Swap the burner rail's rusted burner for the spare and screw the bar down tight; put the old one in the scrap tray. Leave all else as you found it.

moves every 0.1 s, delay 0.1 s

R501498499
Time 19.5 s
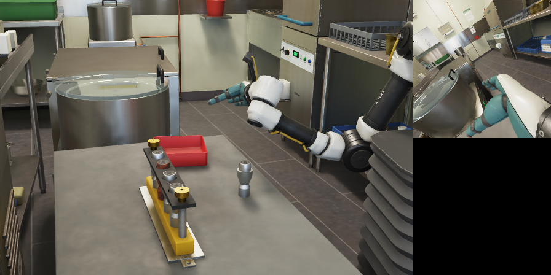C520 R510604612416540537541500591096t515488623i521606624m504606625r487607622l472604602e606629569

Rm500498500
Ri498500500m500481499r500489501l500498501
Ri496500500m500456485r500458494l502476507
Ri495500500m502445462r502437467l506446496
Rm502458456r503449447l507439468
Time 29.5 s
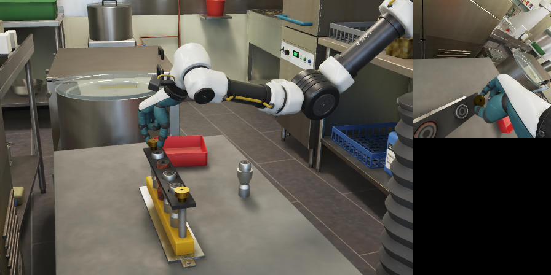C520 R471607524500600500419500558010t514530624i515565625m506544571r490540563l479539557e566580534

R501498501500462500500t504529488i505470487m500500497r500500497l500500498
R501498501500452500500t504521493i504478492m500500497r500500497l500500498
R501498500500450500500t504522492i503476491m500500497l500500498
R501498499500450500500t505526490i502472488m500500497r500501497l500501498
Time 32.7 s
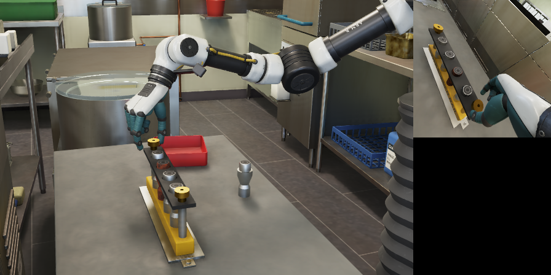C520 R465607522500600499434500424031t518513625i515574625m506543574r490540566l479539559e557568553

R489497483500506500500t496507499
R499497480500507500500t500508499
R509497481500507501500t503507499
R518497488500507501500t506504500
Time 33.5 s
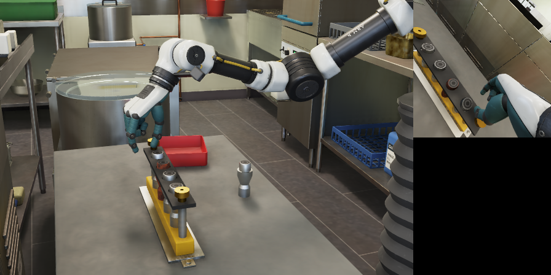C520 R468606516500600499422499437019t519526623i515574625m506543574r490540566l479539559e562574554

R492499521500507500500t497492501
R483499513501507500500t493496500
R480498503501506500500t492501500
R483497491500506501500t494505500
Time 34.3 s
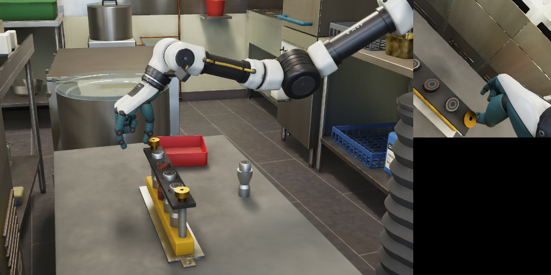C520 R460606518499600500412499453022t508523624i515574625m506543574r490540566l479539559e559572546

R522499498500507500500t508496500
R520500510500507500500t506493501
R512499519500507500500t502491501
R501499522500507500500t499493501
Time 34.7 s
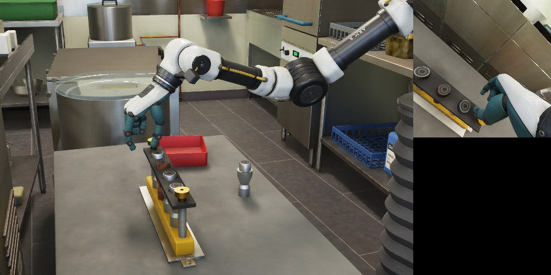C520 R467606518500600500408499461022t519523624i515574625m506543574r490540566l479539559e564577553

R492499520500507500500t496496500
R484498511500506500500t496500500
R481497502500506500500t497503500
R484497491501506500500t499504500
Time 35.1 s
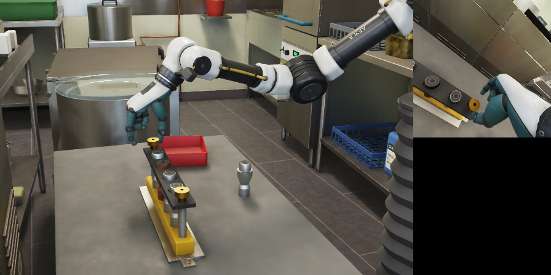C520 R463606525500600499405500469030t515514625i515574625m506543574r490540566l479539559e561574551

R491498483501507501500t500505500
R501498480500507501500
R510498482500507500500t504501500
R518499490500507500500t505497500
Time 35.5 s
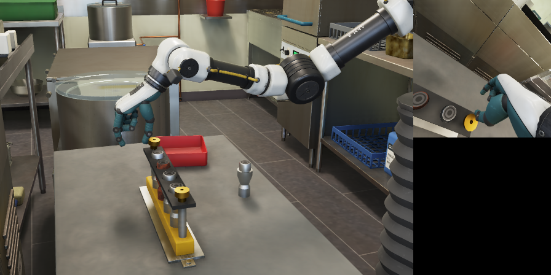C520 R459606520500600500402500478020t512524624i515574625m506543574r490540566l479539559e560574543

R522499499500507500500
R520499511500507500500t501493501
R515499517500506500500t499495501
R513499514
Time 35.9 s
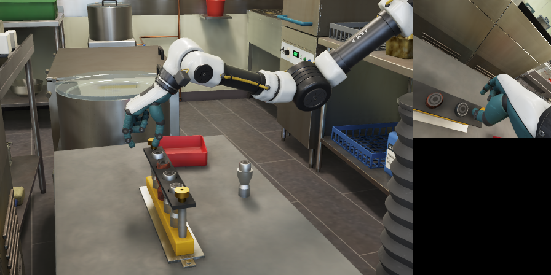C520 R466606520500600500401500488026t519519624i515574625m506543574r490540566l479539559e565579549

R513499506500501500500t496499500
R510498501t498501500
R506498499t499502499
hold
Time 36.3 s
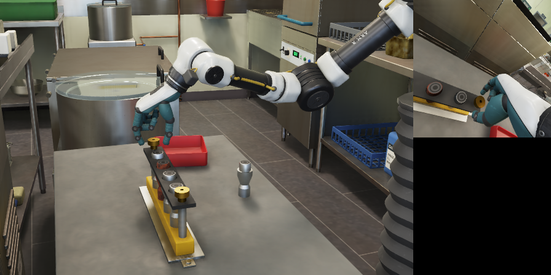C520 R470606523500600500401500489027t515517625i515574625m506543574r490540566l479539559e567580553

hold
hold
R500497500500498500500t500504500i500496500
R500497500500496500500
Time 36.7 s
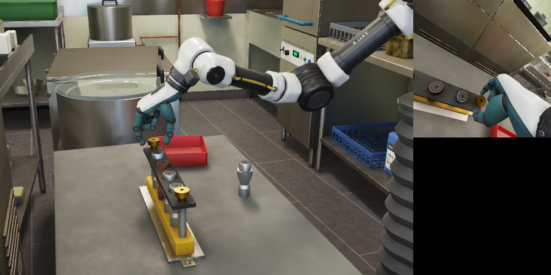C520 R470606523500600500401500489024t515520624i515574625m506543574r490540566l479539559e567580553

R500497500500496500500i500496500
Rt500503500i500496500
Rt500503500i500496500
R502498500i500496500
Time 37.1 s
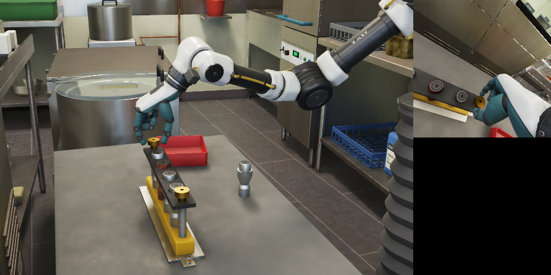C520 R470606523500600500401500485017t516524624i515569625m506543574r490540566l479539559e567580554

Rt500503500i500496500
R502498500500497500500t500503500i500496500
R501498500500482500500i500496500
R501498500500466500500t499503500i499500500
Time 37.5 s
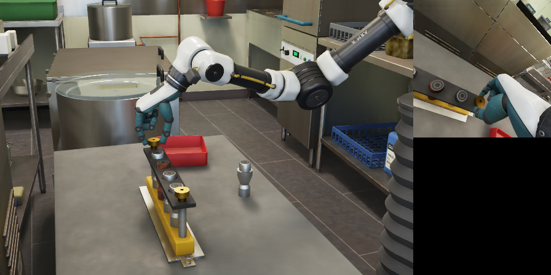C520 R470606523500600500403500476013t516526624i515566626m506543574r490540566l479539559e567579556

R501498500500457501500i500496499
R501498500500454501500t500509498i501489497m500500497r500501498l500500498
R501498500500454500500t501515496i503483495r500500497l501500497
R501497500500456500500t502516495i503483494m500500497
